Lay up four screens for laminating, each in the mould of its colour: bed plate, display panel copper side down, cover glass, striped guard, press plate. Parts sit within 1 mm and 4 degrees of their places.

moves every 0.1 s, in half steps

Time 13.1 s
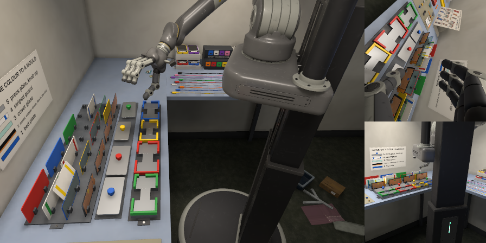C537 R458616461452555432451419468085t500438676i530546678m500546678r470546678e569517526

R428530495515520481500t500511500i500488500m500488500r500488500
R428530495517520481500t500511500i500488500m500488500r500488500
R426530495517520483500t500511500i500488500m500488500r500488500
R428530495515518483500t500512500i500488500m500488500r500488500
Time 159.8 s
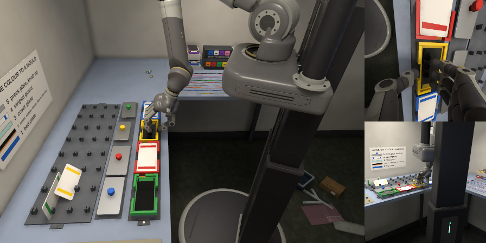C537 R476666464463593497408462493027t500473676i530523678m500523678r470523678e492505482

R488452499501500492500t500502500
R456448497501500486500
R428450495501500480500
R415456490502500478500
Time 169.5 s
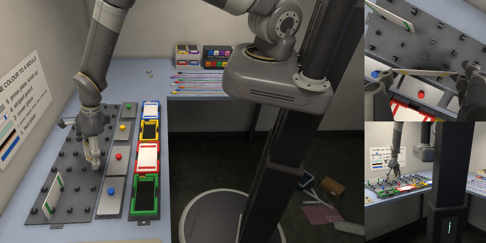C537 R422658412485598490452501588128t500421676i530596675m500573678r470595676e480504410

R541498565489472509500e493472630
R539500565489472509500e498482636
R539500567487472507500e506490641
R539498567487472507500e514500639
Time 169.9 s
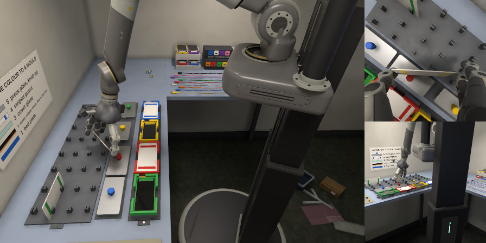C537 R431658426482596479434504575128t500421676i530594677m500573678r470595676e480500440

R543500567487470509500e524502632
R545500571487468511500e531506625
R547500576487468511500
R546500578485468509500
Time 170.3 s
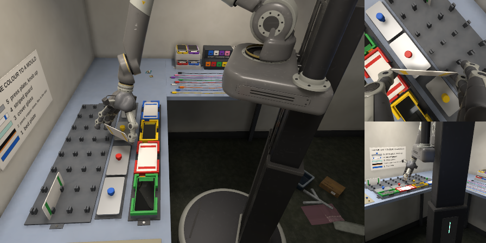C537 R441657442481592466418504557128t500421676i530594677m500573678r470595676e487500468

R546500578485466509500
R549500576487466511500
R549500576487468511500
R546500578485468509500
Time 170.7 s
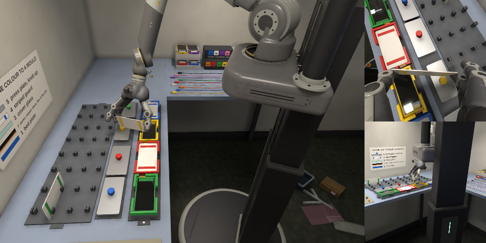C537 R451657458483586453406501534128t500421676i530594677m500573678r470595676e497504487

R546502578485466509500
R547502576487466509500
R547500576487468511500
R545500573487470511500
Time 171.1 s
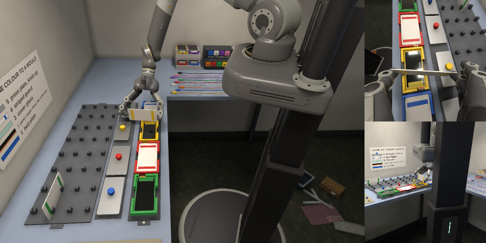C537 R462657475490580441401495509128t500421676i530594677m500573678r470595676e505510500

R541504571489470509500
R532510554492476505500
R520522532494486504500
R507522513498494502500
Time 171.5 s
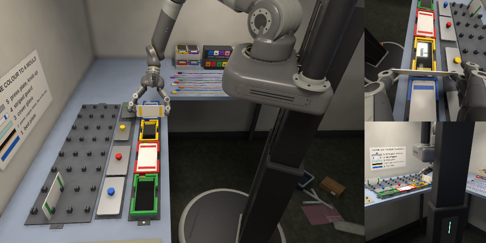C537 R468660485496576435401490494128t500421676i530594677m500573678r470595676e510518507

R502510504500498500500
hold
hold
hold
hold
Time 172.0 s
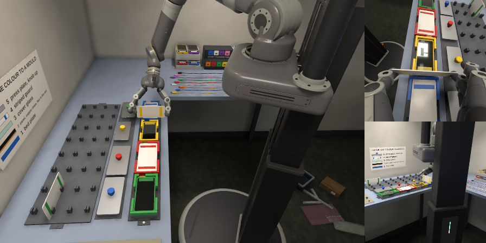C537 R468661485496576435401490494128t500421676i530594677m500573678r470595676e509520507

R498504498502500500500
R496510498504500498500
R498510498
R498508500
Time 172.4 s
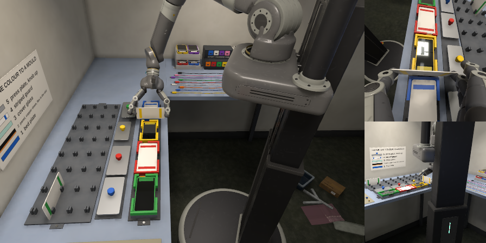C537 R468662484497577437401491494128t500421676i530594677m500573678r470595676e508520506

R500508500
R502510500
R500510500
R500508500
